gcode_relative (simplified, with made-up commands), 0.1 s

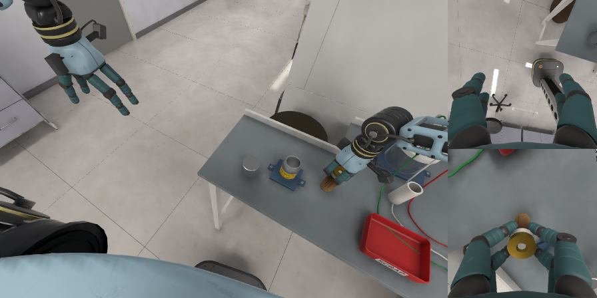R 489 -225 86, 0 -1 -100, -73 68 -1, 14, tips 21 -14 129, 19 16 129, -19 15 130, -19 -17 130. L 378 389 316, 0 0 -100, 0 -100 0, 112, tips 19 66 131, 19 -66 131, -19 -66 131, -19 66 131. Base. Camera 122 22 617, 55 17 -82, 29 -96 0

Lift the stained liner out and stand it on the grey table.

T1 G91 G1 X0.0 Y0.1 Z5.6 A0.0 B0.0 C-1.2 S48.2
T1 M100 (thumb) -0.4 -4.9 0.3
T1 M100 (index) 0.0 6.1 0.1
T1 M100 (middle) 0.0 6.1 0.1
T1 M100 (ring) 0.0 -6.0 0.1
T2 G91 G1 X0.0 Y0.3 Z-0.1
